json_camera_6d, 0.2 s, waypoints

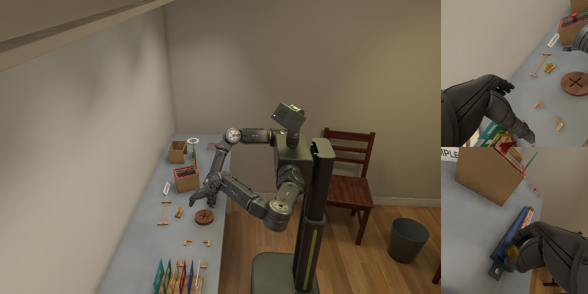R -56 308 1825, 1 86 50, 5 -50 86, 20, tips 13 23 104, 20 55 105, 6 56 105, -8 36 47, -18 35 43. L -84 270 1428, 2 86 50, 96 13 -26, 81, tips 13 10 103, 18 -89 104, 3 -90 105, -11 -90 102, -24 -88 86. Base. Camera 2079, -2 -86 -50
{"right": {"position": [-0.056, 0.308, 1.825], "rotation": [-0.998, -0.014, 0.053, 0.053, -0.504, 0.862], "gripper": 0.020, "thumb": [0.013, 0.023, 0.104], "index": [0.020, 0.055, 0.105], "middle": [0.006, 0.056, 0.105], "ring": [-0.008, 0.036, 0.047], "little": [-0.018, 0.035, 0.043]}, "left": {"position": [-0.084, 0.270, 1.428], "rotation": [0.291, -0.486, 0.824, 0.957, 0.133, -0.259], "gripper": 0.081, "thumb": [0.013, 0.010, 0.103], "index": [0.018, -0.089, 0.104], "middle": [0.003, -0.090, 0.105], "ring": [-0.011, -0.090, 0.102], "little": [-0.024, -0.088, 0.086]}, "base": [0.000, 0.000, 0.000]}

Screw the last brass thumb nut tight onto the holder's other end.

{"right": {"position": [-0.054, 0.308, 1.825], "rotation": [-0.997, 0.049, -0.052, -0.069, -0.502, 0.862], "gripper": 0.006, "thumb": [0.012, 0.023, 0.104], "index": [0.020, 0.054, 0.105], "middle": [0.006, 0.055, 0.105], "ring": [-0.008, 0.035, 0.047], "little": [-0.018, 0.035, 0.043]}, "left": {"position": [-0.083, 0.270, 1.428], "rotation": [0.284, -0.484, 0.828, 0.959, 0.130, -0.254], "gripper": 0.081, "thumb": [0.013, 0.010, 0.103], "index": [0.018, -0.089, 0.104], "middle": [0.003, -0.090, 0.105], "ring": [-0.011, -0.090, 0.102], "little": [-0.024, -0.088, 0.086]}, "base": [0.000, 0.000, 0.001]}
